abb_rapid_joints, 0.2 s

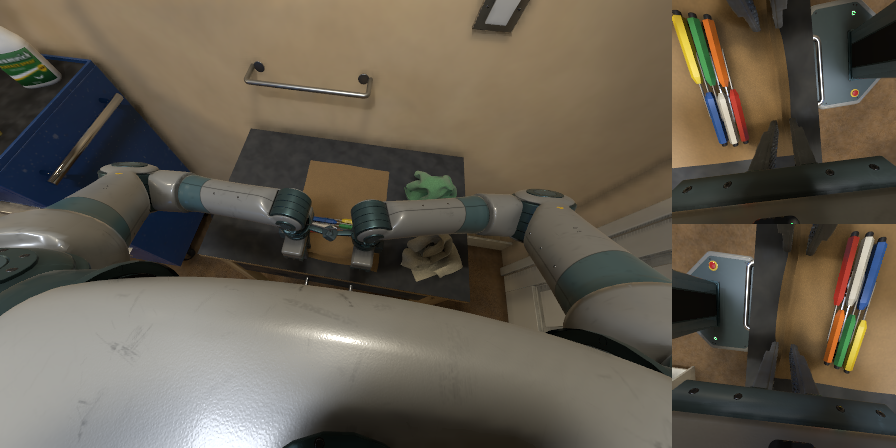R joints 51 20 -97 125 49 -95 17, 325 -25 773, -1 0 -100, 100 -2 -1, 20. L joints 45 37 -90 133 45 -95 3, 327 135 773, 0 0 -100, -100 2 0, 21. Torso joints 769. Base. Camera 112 10 1472, 41 6 -91, 15 -99 0
T_ROB_R: MoveAbsJ [51.3,20.3,-96.7,125.5,49.0,-95.0,16.8], vmax, fine, tool0;
T_ROB_R: g_MoveTo 20.1;
T_ROB_L: MoveAbsJ [45.0,37.1,-89.6,133.1,45.5,-94.5,2.6], vmax, fine, tool0;
T_ROB_L: g_MoveTo 20.6;
Set_torso [769.4];
Set_base [0.0,0.0,0.0];

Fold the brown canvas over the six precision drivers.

T_ROB_R: MoveAbsJ [51.4,20.3,-96.8,125.0,48.6,-94.8,16.5], vmax, fine, tool0;
T_ROB_R: g_MoveTo 15.5;
T_ROB_L: MoveAbsJ [45.1,37.1,-89.6,132.4,45.1,-94.1,2.2], vmax, fine, tool0;
T_ROB_L: g_MoveTo 15.7;
Set_base [0.2,0.0,0.0];
